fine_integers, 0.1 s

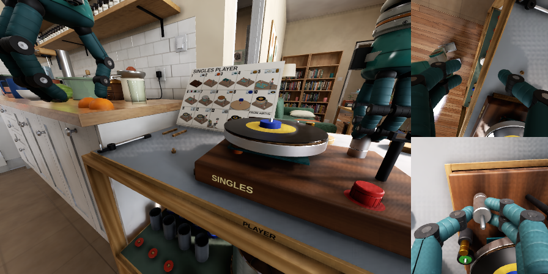R 429 -287 106, -2 2 -100, -87 49 2, 12, tips 0 -14 144, 12 15 146, -12 14 145. L 416 196 175, 0 0 -100, 96 -28 0, 50, tips 0 34 145, 12 -33 147, -12 -32 147. Base. Head 0 19. Camera 192 -1 174, 95 0 -32, 0 -100 0
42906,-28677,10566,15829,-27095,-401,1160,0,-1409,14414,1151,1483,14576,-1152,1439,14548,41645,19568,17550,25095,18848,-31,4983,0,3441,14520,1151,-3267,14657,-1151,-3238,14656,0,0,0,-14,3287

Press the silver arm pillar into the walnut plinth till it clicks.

42914,-28576,10945,15849,-27132,-369,35,0,2487,11698,1152,-1870,12730,-1151,-1825,12753,41574,19622,17593,25089,18848,-37,5046,0,3469,14524,1151,-3320,14627,-1151,-3217,14621,-9,-1,-1,-23,3288
